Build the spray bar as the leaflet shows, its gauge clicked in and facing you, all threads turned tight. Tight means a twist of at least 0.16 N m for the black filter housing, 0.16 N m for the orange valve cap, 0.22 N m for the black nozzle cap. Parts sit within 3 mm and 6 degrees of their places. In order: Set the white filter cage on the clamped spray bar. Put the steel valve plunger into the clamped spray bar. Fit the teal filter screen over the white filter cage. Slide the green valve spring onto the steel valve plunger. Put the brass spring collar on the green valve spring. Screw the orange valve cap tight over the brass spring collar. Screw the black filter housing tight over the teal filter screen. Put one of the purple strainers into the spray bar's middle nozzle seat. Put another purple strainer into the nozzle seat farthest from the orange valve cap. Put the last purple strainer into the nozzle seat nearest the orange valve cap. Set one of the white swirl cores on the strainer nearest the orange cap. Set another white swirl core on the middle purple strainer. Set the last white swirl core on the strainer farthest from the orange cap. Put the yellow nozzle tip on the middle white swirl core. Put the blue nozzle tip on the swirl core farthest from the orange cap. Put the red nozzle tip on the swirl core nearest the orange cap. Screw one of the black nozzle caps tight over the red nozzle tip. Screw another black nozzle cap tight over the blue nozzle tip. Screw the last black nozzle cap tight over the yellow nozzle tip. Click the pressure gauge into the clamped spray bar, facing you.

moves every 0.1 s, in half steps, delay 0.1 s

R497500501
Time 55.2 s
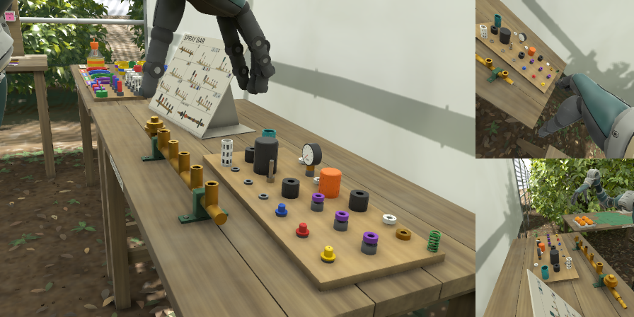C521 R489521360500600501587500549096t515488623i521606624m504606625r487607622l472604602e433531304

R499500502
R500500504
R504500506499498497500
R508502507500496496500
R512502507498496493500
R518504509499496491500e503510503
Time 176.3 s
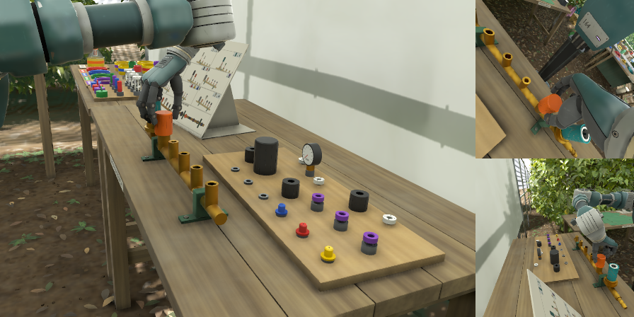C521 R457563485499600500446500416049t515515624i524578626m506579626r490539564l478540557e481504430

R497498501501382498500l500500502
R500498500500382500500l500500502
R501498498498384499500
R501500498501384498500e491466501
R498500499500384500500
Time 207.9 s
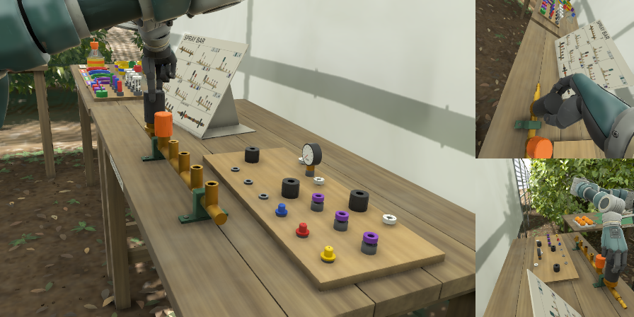C521 R448555506500600500492500600045t515515624i524575626m505575625r490543556l478542551e488491409

R497510501
R498508499
R497500501
hold
hold
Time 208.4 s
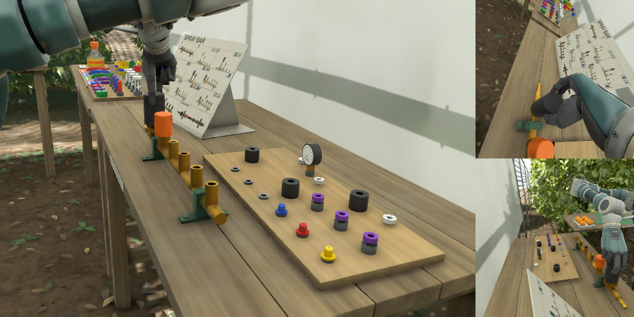C521 R447555506500600500492500600045t515515625i524575626m505575625r490543556l478542551e488492410

R498500499
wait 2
R498500499501534498500e503520510
R498500499501568498500e504544525
R497500501501590498500e496546545
R497500501501604498500
R499500502501614498500
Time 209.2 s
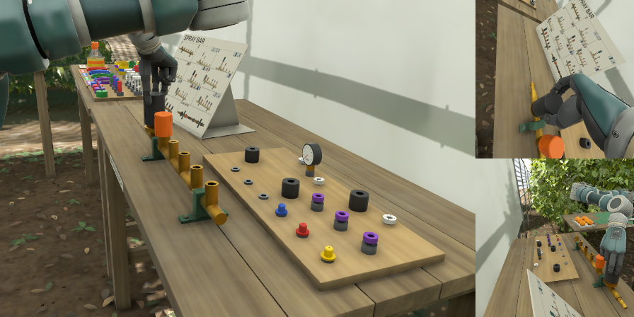C521 R448555506500600500539500592045t515515624i525575626m505575625r490543556l478542551e486498418

R500498500501618498500
R500498500501618498500
R500498500499618497500
R500498500499618497500e438504581
R498498499501618498500
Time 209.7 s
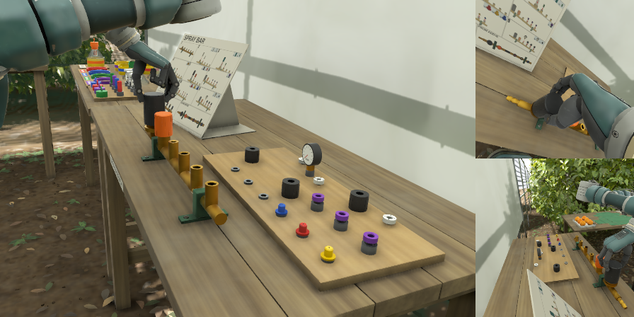C521 R448556506500600500600500503045t513515624i525575626m505575625r490543556l478542551e472496439

R498498499501618498500e444504558
R498498499500618500500t504515497i498492498m501492498e439480550
R498496499500618500500e440468542
R498496499500618500500e447476534
R498496499500618500500e460490526
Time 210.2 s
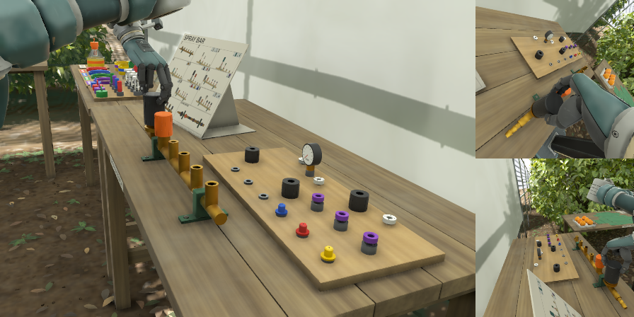C521 R448556505500600500553500415045t514515624i524575625m506575626r490543556l478542551e458493451

R498496499503620499500e482504515
R497496501503620499500
R497496501504618501500e539548487
R497496501504618501500e561556467
R498498499504620501500e574548451
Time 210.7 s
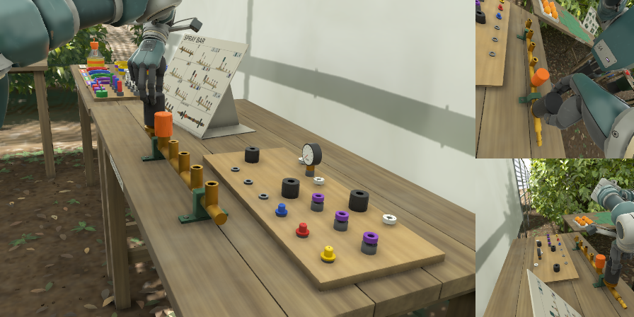C521 R447556505501600500462500407045t516516624i524576625m506576626r490543556l478542551e462501450

R497498501502620501500e576534434
R497498501502620501500
R497498501503620499500e577518407
R497498501503618499500t500515498
R497500501504618501500
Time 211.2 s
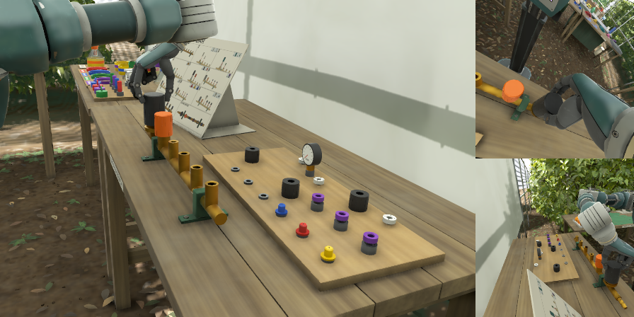C521 R447556506501600499401501487045t516515624i524575625m506575625r490543556l478542551e481506430

R497500501503620499500
R498498499502602501500
R497498501502558501500
R497498501502520501500
hold
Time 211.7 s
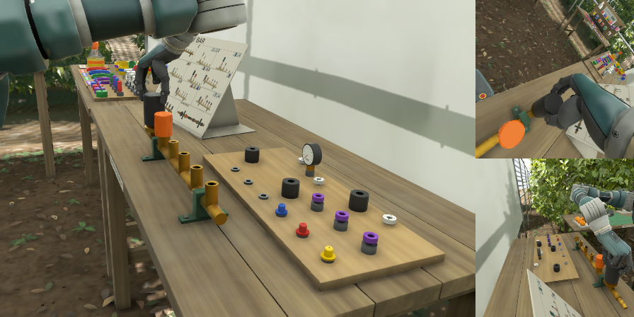C521 R447556506500600500420500560045t514515624i524575625m506575625r490543556l478542551e488498415

hold
R497500501t502509499i499495499m500496499
Rt500502500i500499500m500499500
R498500499500498500500t500499500i500501500m500501500
R498500499500490500500t500499500i500502500m500502500
R498500499500452500500t500498500i500502500m500502500
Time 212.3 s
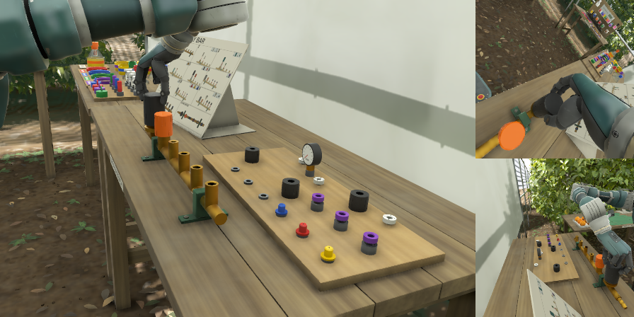C521 R447556506500600500419500558049t514513624i524577625m506577625r490543556l478542551e488499415

R497500501498410499500t500497500i500502500m500502500
R497500501498386499500t500495500i500507500m500507500r500499502l500499502
R497498501500382500500t500497500i500506500r500499504l500499503
R496498500500382500500t501499500r500497505l501497504
R496498499498382499500m500501500r500499506l501499505
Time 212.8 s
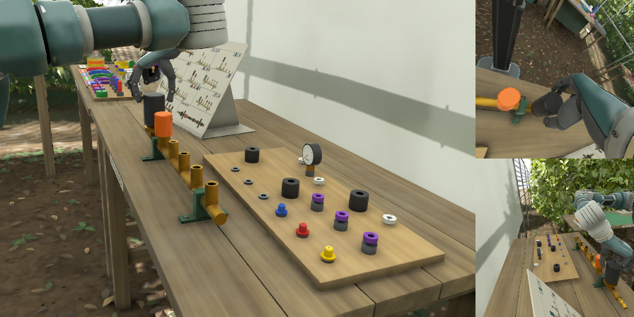C521 R448556506500600501405500470060t514509624i524584625m506584626r490541560l478540554e477507436

R498498499498382499500
R500498500498384499500r500501503l500500503e421470575
R498496499498384499500r500500502e419432557
R501494498499384497500r500500502l500500502e425420540
R501496496499382497500
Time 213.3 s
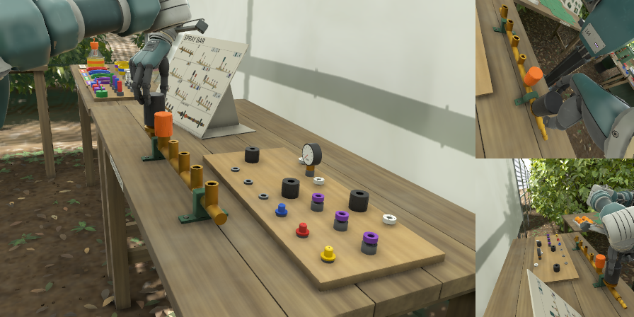C521 R447556506500600501477501403060t515509624i524584625m506584626r490540565l478539559e458496452

R501500496498382499500
R501500498497382501500e507492492
R501500498499384502500e530506481
R500500500500384500500e543508471
R500500500500384500500
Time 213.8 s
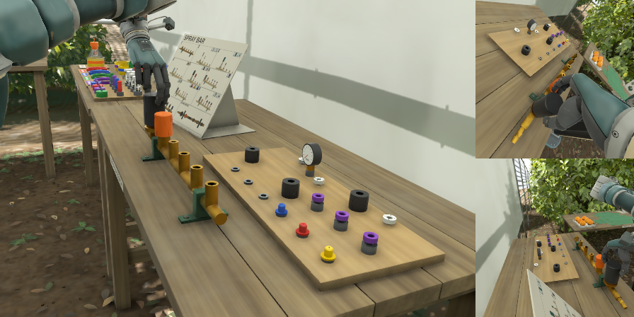C521 R448556506500600500573500432060t515509624i524584625m506584626r490541566l478540559e460493449

R498500499500384500500e549496454
R498500499500384500500e554498446
R498500499499384502500e567518435
R498498499499384502500e568518425
R497502497499384502500
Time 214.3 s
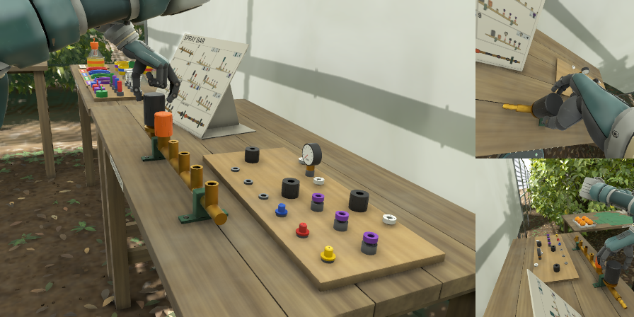C521 R448556506499600500596501529060t515509624i524584625m506584626r490541566l478540559e475494435

R496500499500384500500
R496500499500384500500
R496502499499384502500
R498502499499392502500e537524424
R497502501499402502500e518492445
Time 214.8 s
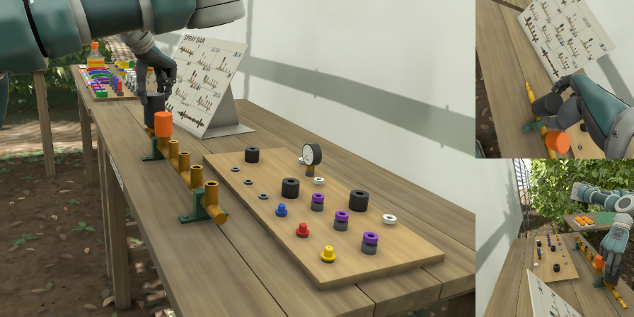C521 R447556506501600499525500597060t515509624i524584625m506584626r490541566l478540559e488498413

R497500503501426503500e504472467
R499498504501464503500
R499498502501490503500
hold
hold
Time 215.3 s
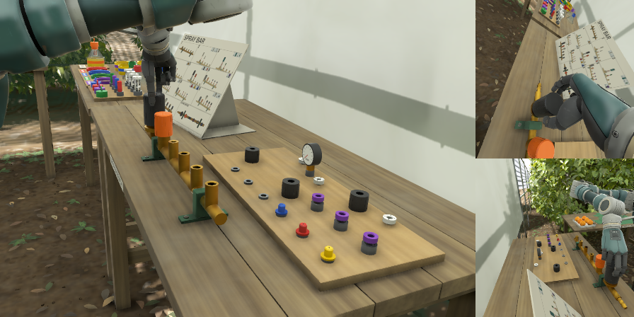C521 R448556506500600501491499600060t515509624i524584625m506584626r490541566l478540559e489494409

hold
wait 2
R498502499
R498504499498500499500
hold
R496500500
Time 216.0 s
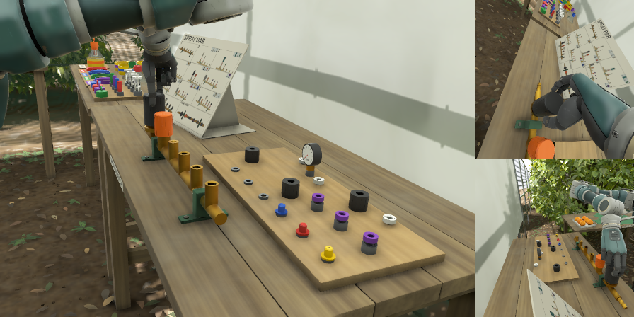C521 R448556506500600500492500600060t515509624i524584625m506584626r490541566l478540559e489494409

hold
Rt500504500i500497500m500497500
R497500501500502500500t500506500i500495500m500495500
Ri500495500m500495500
R496500499500502500500t500505500i500495500m500495500
